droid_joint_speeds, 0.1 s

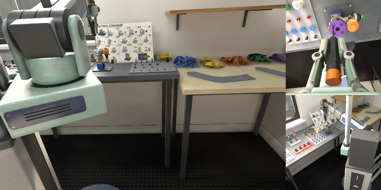R joints -67 107 79 79 0 -107 -166, 281 544 1089, 0 0 -100, 80 -60 0, 17. Torso joints 642. Base. Camera 68 -543 1161, 39 81 -44, 89 -45 -5

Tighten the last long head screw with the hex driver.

[0.00, -0.03, 0.000, 0.000, 0.00, 0.03, 0.11, 1.00, 0.000, 0.000, 0.000, 0.00]
